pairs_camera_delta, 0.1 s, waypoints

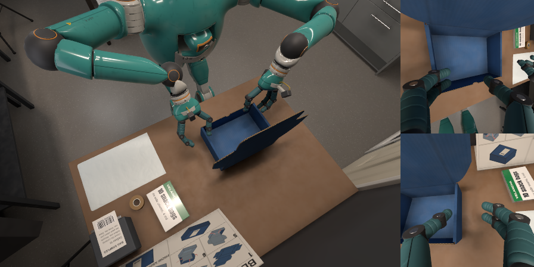R -3 13 718, 36 80 49, -88 46 -11, 54, tips 0 -37 145, 12 34 146, -12 34 146. L 199 -96 752, -31 67 67, -86 11 -50, 60, tips 0 39 145, 12 -38 147, -12 -38 147. Base. Camera 808, 1 -40 -92

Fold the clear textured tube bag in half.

R: position x=-23 y=-17 z=-7 rotation rx=+5.1 ry=-1.4 rz=-3.8 grip=+1 thumb thumb_x=+0 thumb_y=+0 thumb_z=+0 index index_x=+0 index_y=+0 index_z=+0 middle middle_x=+0 middle_y=+0 middle_z=+0 | L: position x=+0 y=-1 z=+0 rotation rx=+0.2 ry=-0.3 rz=+0.4 grip=-1 thumb thumb_x=+0 thumb_y=-1 thumb_z=+0 index index_x=+0 index_y=+0 index_z=+0 middle middle_x=+0 middle_y=+1 middle_z=+0 | base forward=+0 left=+0 turn_left=+0.0
